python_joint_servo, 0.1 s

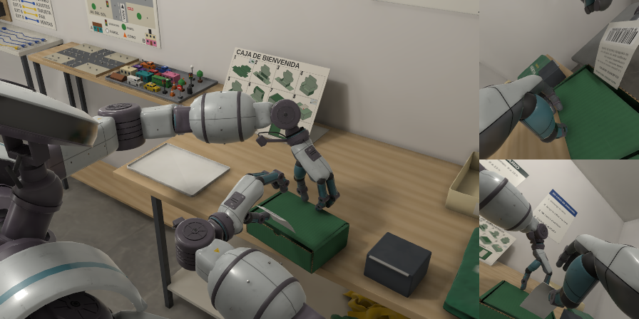R joints 93 36 -84 138 -28 -93 80, 658 12 206, 83 6 -55, 55 4 84, 57, tips 21 16 152, 30 93 154, 6 94 155. L joints 110 32 -76 77 102 -65 -48, 849 47 94, 7 1 -100, -9 100 0, 33, tips 21 -31 153, 30 -84 154, 6 -85 154. Torso joints 367. Base. Camera 8 -675 898, 54 66 -52, 77 -63 -1
right.servo_j([1.623, 0.632, -1.466, 2.400, -0.496, -1.629, 1.402])
right.gripper.move(0.057)
right.move_thumb(0.021, 0.016, 0.152)
right.move_index(0.030, 0.093, 0.154)
right.move_middle(0.006, 0.094, 0.155)
left.servo_j([1.913, 0.562, -1.329, 1.340, 1.777, -1.141, -0.832])
left.gripper.move(0.033)
left.move_thumb(0.021, -0.031, 0.153)
left.move_index(0.030, -0.084, 0.154)
left.move_middle(0.006, -0.085, 0.154)
torso.move(0.367)
base.move(0.000, 0.000, 0.000)

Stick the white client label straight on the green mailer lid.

right.servo_j([1.623, 0.632, -1.464, 2.394, -0.494, -1.624, 1.404])
right.gripper.move(0.056)
right.move_thumb(0.022, 0.018, 0.152)
left.servo_j([1.905, 0.561, -1.330, 1.335, 1.776, -1.135, -0.842])
left.gripper.move(0.034)
left.move_index(0.030, -0.085, 0.154)
